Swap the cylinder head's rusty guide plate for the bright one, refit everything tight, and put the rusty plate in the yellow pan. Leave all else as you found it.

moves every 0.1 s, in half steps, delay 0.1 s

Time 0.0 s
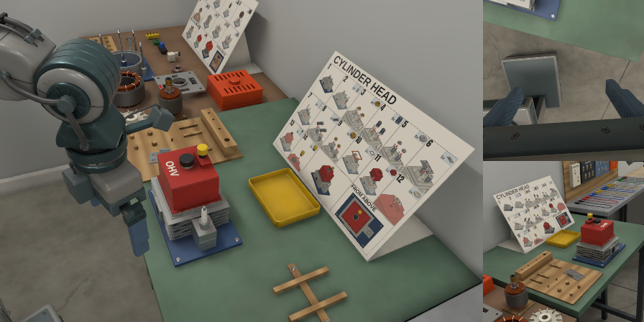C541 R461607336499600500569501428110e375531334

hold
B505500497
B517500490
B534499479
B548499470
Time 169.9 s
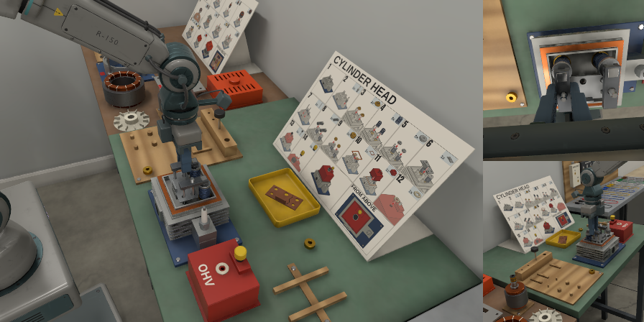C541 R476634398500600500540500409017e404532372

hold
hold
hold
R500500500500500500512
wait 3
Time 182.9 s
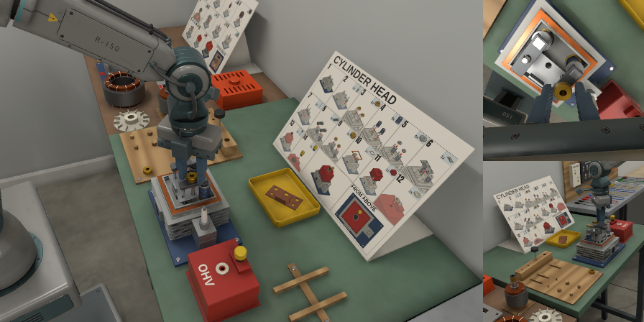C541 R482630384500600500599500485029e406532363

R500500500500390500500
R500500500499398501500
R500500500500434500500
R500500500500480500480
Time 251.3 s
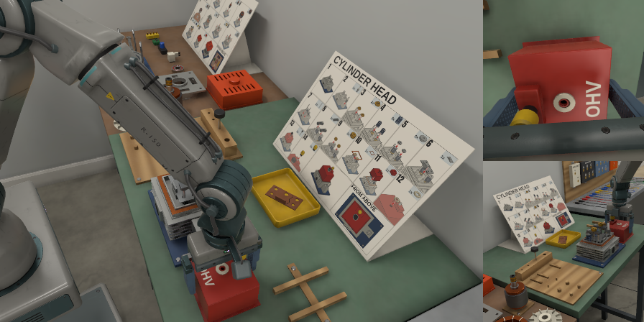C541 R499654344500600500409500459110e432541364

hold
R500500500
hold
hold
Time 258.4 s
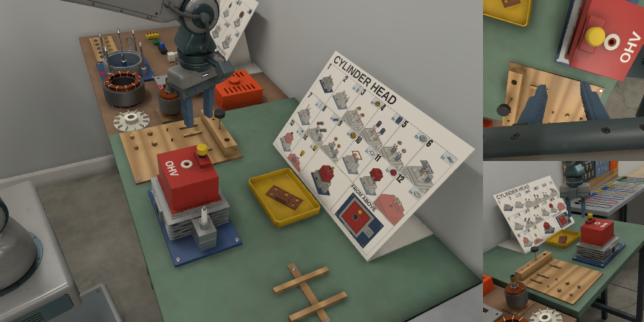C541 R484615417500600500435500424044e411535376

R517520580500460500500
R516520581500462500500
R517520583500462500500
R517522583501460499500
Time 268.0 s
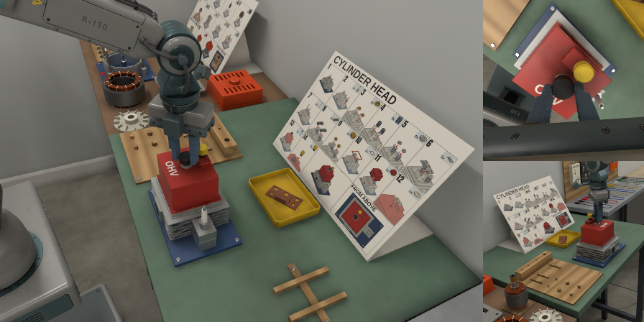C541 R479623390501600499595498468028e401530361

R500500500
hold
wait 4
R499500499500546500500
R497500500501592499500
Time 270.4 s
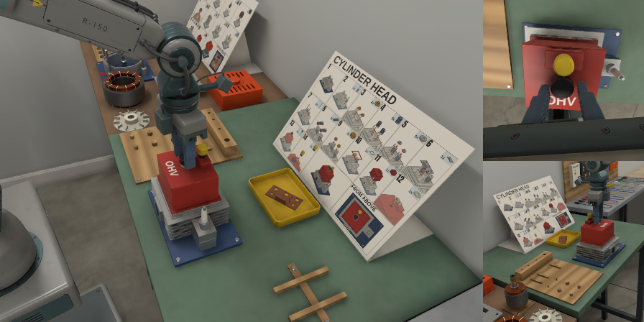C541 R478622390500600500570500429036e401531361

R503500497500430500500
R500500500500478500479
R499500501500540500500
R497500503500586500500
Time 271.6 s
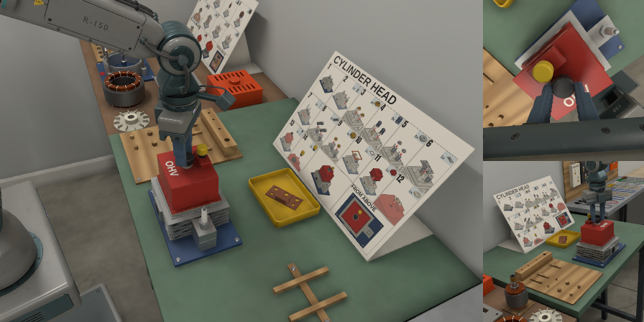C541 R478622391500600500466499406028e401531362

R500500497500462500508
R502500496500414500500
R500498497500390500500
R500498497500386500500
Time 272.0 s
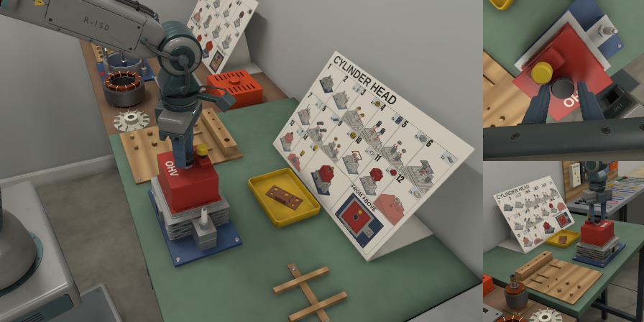C541 R478622391500600500498500400036e401531362

R500500494500386500500
R503500494500386500500
R503500497500386500500
R503498497500394500500
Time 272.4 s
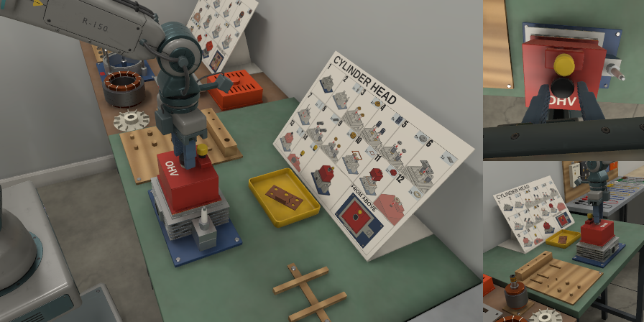C541 R478622390500600500570500429036e401531361

R501500499499430499500
R501500499499478499479
R499500501500540500500
R497500503501586501500
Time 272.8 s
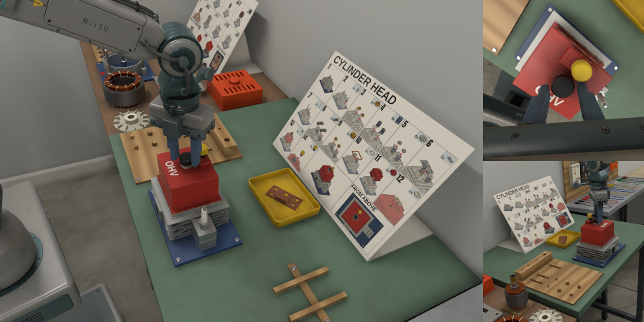C541 R478622390500600500591500459029e401531361

R497500503500610500500
R498500504501614501500
R498500504501614501500
R500500503500614500500
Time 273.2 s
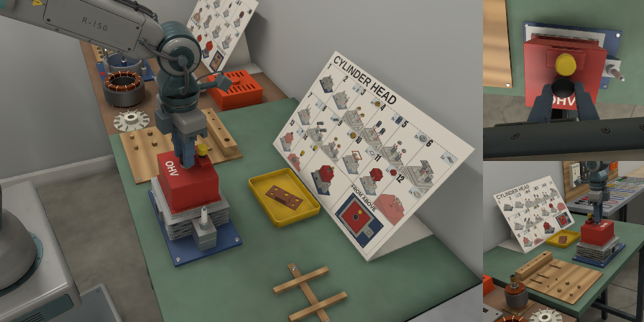C541 R478622390500600500539500408028e401531362

R501500504501614499500
R503498503501606499500
R501498501501570499500
R501498499501522499510
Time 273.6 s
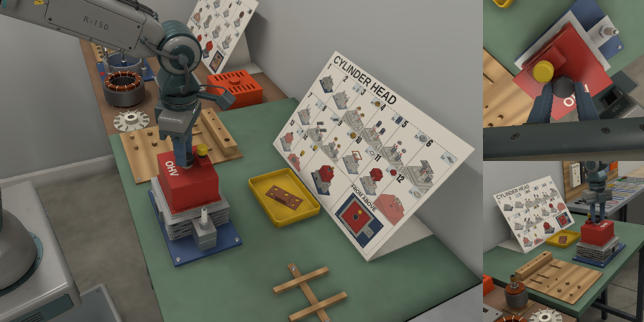C541 R478622391500600499466499406028e401531362

R500498497501462499508
R502500496500416500500
R500500497500390500500
R500500497500386500500
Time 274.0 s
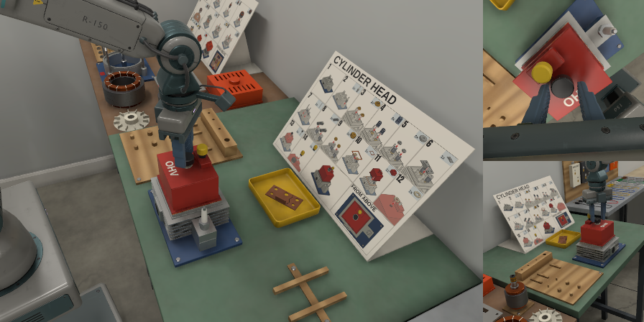C541 R478622390500600499498499400036e401531362

R499500496500386500500
R502500496499386501500
R504500496499386501500
R504500499500394500500
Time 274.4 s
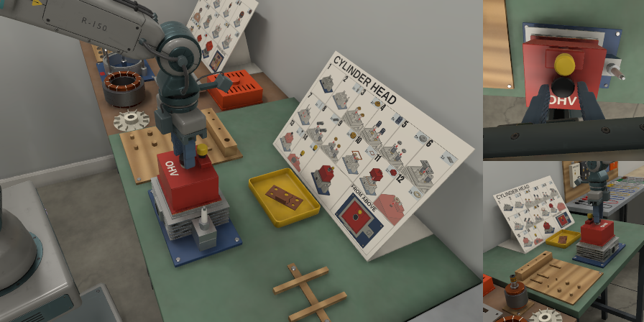C541 R478622390500600500570500429036e401531361

R501500499500430500500
R500500500500478500479
R500500500500538500500
R499500501500586500500
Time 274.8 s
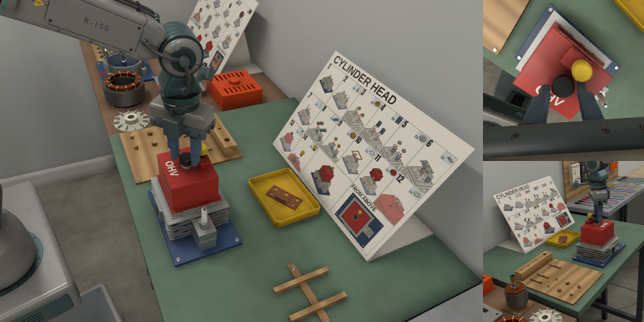C541 R478622390500600500591500459029e402531361

R497500503500610500500
R497500503500614500500
R498500504501614499500
R500500503501614499500
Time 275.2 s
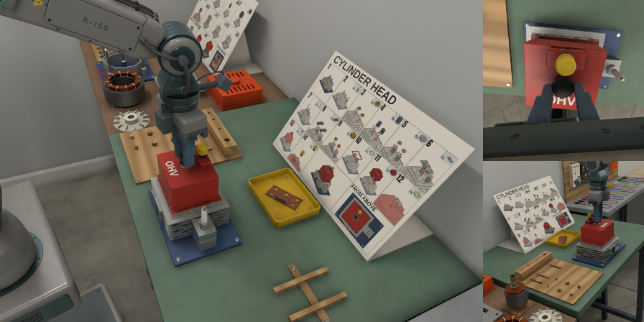C541 R478622390500600500539500408028e401530362

R501500504500614500500
R501500504500606500500
R501500501501570499500
R501500499501522499510
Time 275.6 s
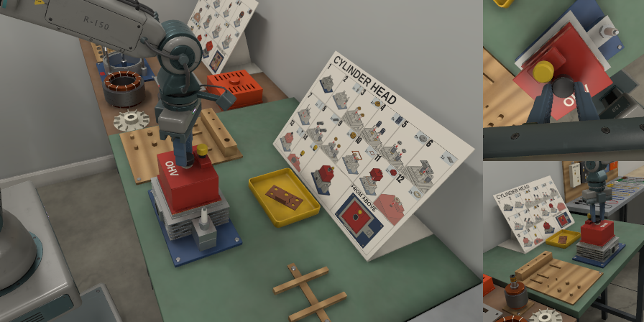C541 R478622391500600500466499406028e401531362

R500500497500462500508
R500500497500416500500
R500500497500390500500
R499500496500386500500
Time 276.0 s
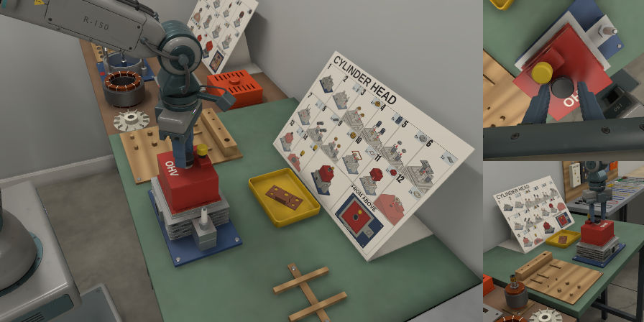C541 R478622391500600500498500400036e401531362

R502500496500386500500
R502500496500386500500
R504500496500386500500
R503500497499394499500
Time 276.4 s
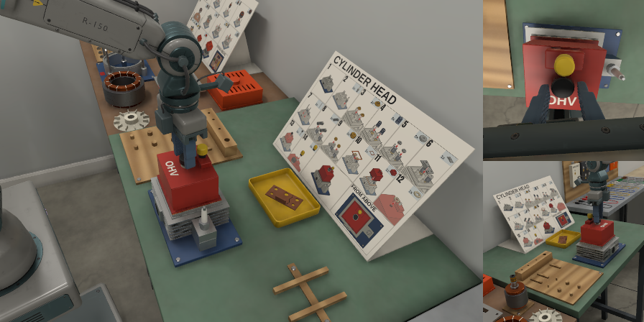C541 R478622390500600500570500429036e401531361

R501500499499430499500
R500500500
hold
hold
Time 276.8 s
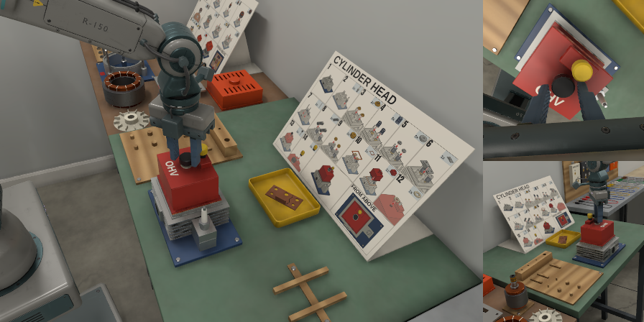C541 R478622389500600500593500463036e401531361

R499500501500544500479
R498500504501588501500
R498498504501612501500
R498498504500614500500
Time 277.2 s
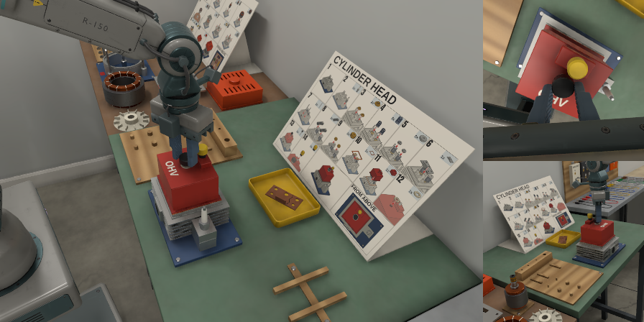C541 R478622390500600500572500430028e401531362

R500498506500614500500
R500498506503614500500
R501498504501614499500
R503498506501606499500
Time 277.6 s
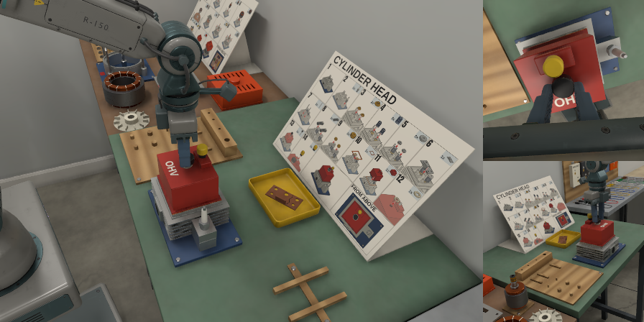C541 R478622391500600499500499400028e401531362

R503498503501570499500
R501498501501522499510
R501498499501462499508
R500498497500414500500
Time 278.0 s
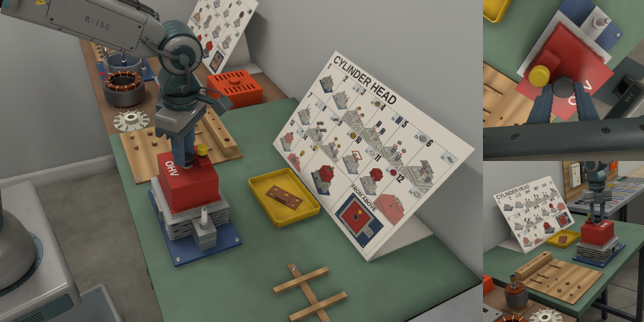C541 R478622391500600500464499407038e401531362

R499500496500390500500
R502500496500386500500
R502500496500386500500
R502500496500386500500
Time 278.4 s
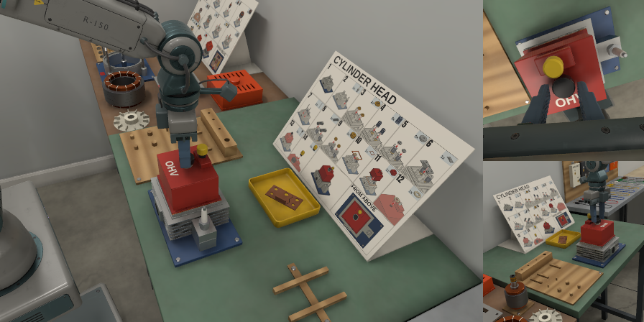C541 R478622390500600500537500407036e401531362

R502500496500386500500
R503500497500394500500
R503500500499430499500
R501500501499478499479
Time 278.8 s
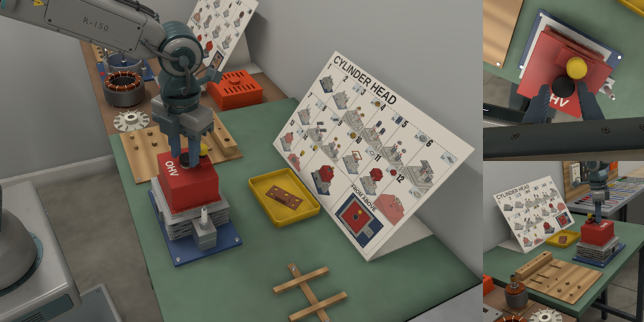C541 R478622390500600500591501458036e402531361

R499500501500540500500
R497500500501586501500
R496500501500610500500
R497500503500614500500
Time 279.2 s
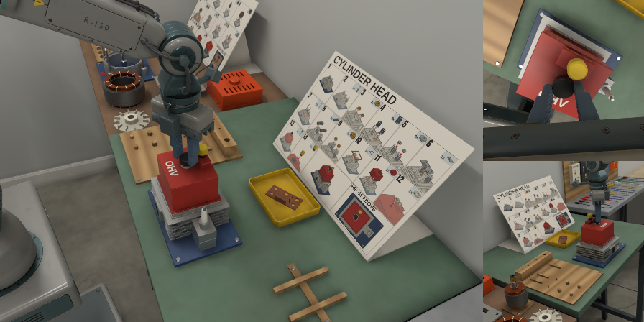C541 R478622390500600500572500430028e401531362

R497500503501614501500
R498500504501614501500
R498500504503614500500
R498500504503606500500
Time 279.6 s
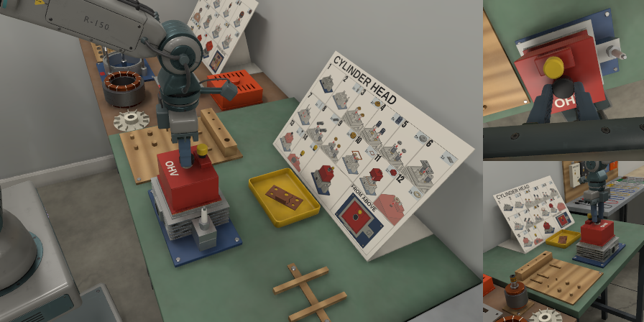C541 R478622391500600499500499400028e401531362

R498500504503570500500
R500500503503522500510
R499500501503462500508
R499500499500414500500
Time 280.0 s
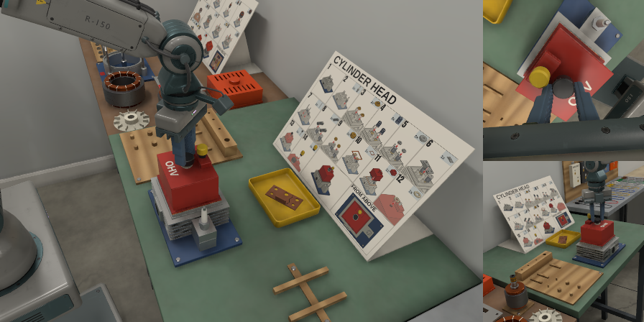C541 R478622391500600499464499407038e402531362

R499500496500390500500
R500500494500386500500
R502500496500386500500
R502500496500386500500
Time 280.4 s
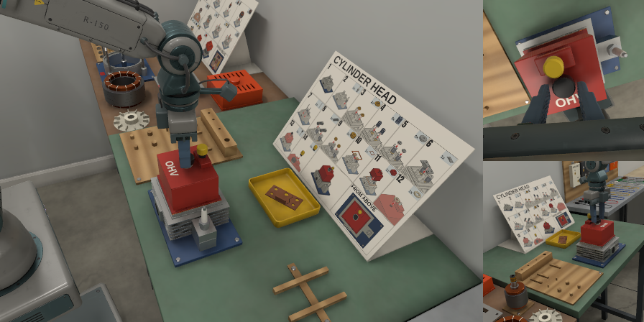C541 R478622390500600500537500407036e401531362

R503500497500386500500
R504500496500394500500
R504500499500430500500
R500500500500478500479
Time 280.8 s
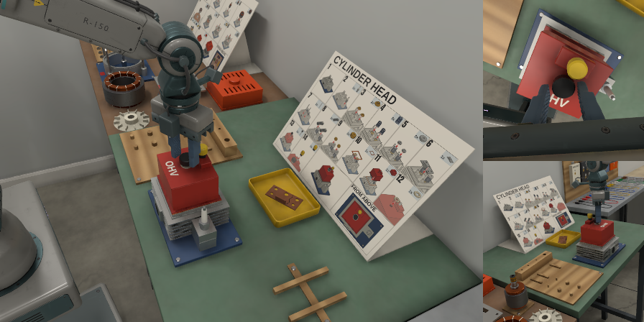C541 R478622390500600500591500458036e402531361

R499500501500540500500
R499498501500586500500
R497498503500610500500
R497498503500614500500
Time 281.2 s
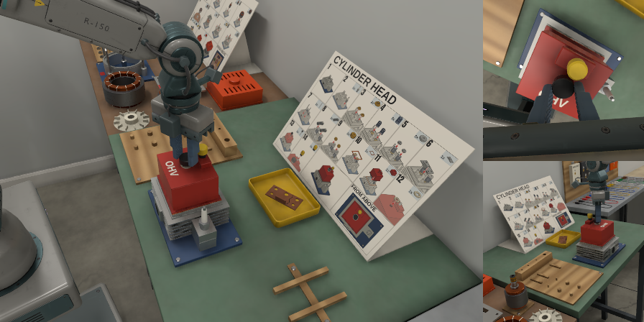C541 R478622390500600500572500430028e401531362

R498498504500614500500
R498498504500614500500
R498498504500614500500
R500498506500606500500
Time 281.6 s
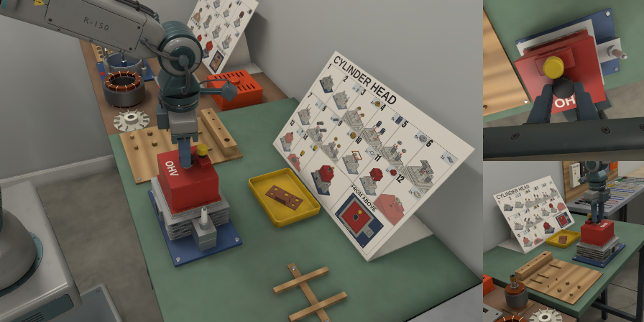C541 R478622391500600500500500400028e401531362

R500498503500570500500
R500498503500522500510
R500498500500460500508
R499498499500414500500
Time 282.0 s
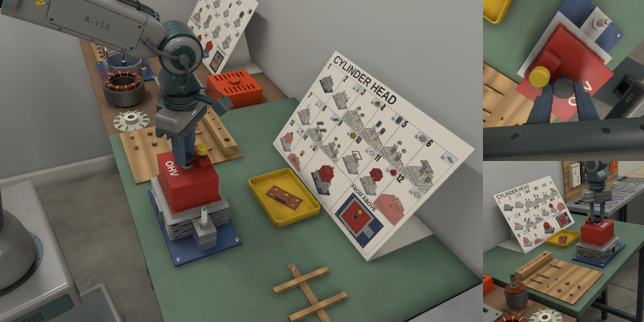C541 R478622391500600500464500407038e401531362

R500500494500392500500
R500502494500388500500
R500502494500386500500
R502500496500386500500
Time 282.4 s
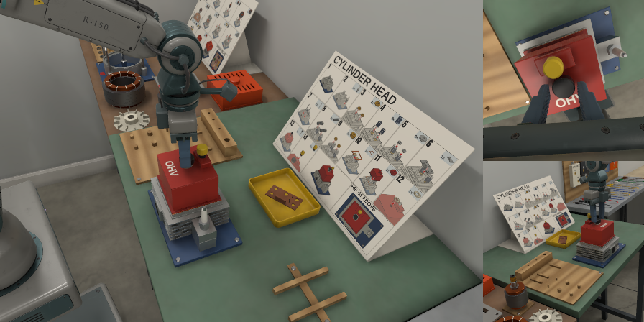C541 R478622390500600500537500407036e401531362

R503498497499386499500
R504500499497394500500
R501500499499430501500
R501500499500478500479
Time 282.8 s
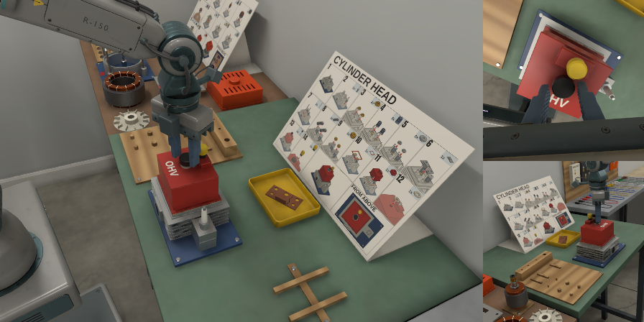C541 R478622390500600500590500457036e402531362

R499500501500538500500
R497500503500586500500
R497500503500610500500
R497500503501614499500
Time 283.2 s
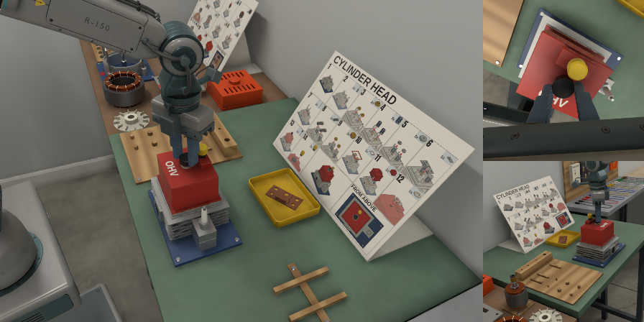C541 R478622390500600500572500430028e402531362

R498500504501614499500
R498500504500614500500
R498500504500614500500
R500500506500606500500
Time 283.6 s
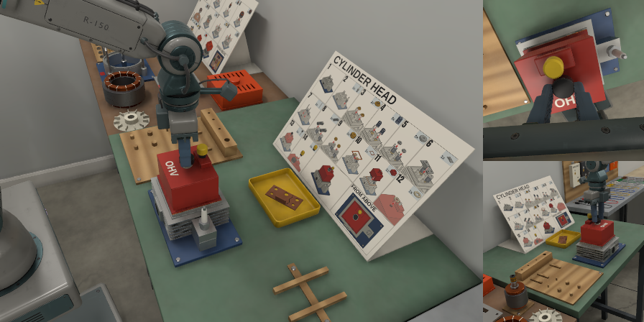C541 R478622391500600500500500400028e401531362

R500500503500570500500
R500500503500522500510
R500500500500460500508
R499500499500414500500
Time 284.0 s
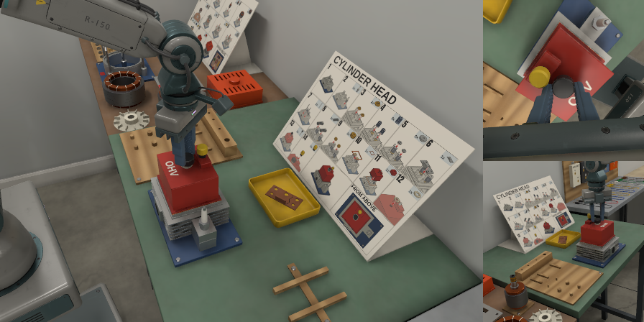C541 R478622391500600499464499407037e402531362

R499500496500392500500
R500500494500388500500
R502500496500386500500
R502498496500386500500
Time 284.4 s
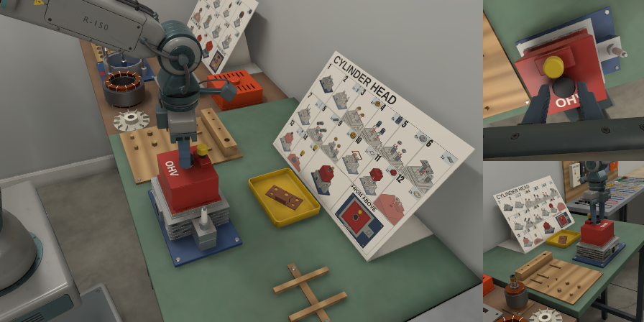C541 R478622390500600500537500407036e401531362

R503498497500386500500
R504500496500394500500
R503502497499430501500
R501500499
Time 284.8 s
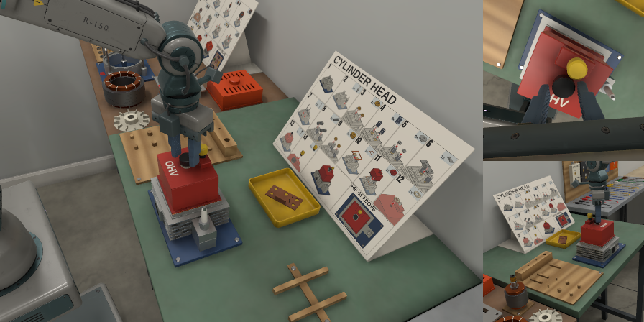C541 R478622390500600500590501457036e402531362

R500500500499494499500
hold
hold
R499500501501546501479
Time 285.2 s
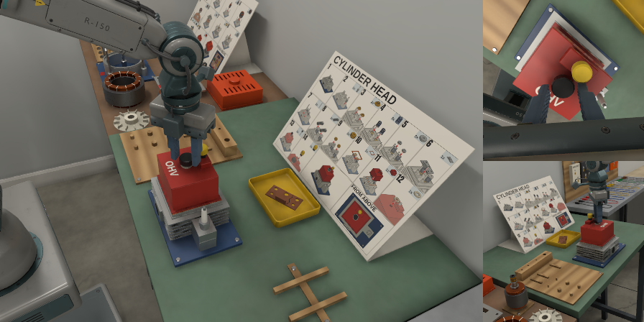C541 R478622390500600500593500463036e402531362

R497500503501590501500
R497498503500612500500
R496498504500612500500
R497498506501614499500
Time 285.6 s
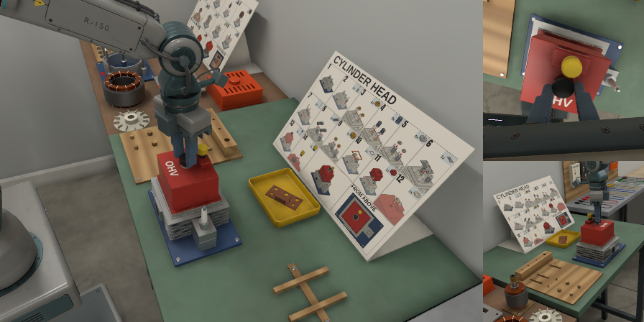C541 R478622390500600500557500418028e401531362

R497498506501614499500
R500498506501614499500
R500498506501606501500
R498498504501570501500
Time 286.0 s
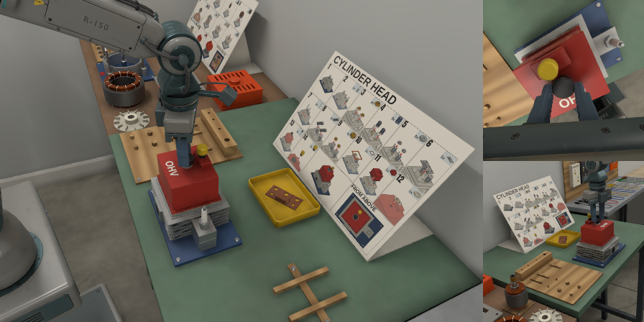C541 R478622391500600499481499402028e401531362

R500498503503522500510
R499498501501462499508
R499498499500414500500
R500500494500390500500
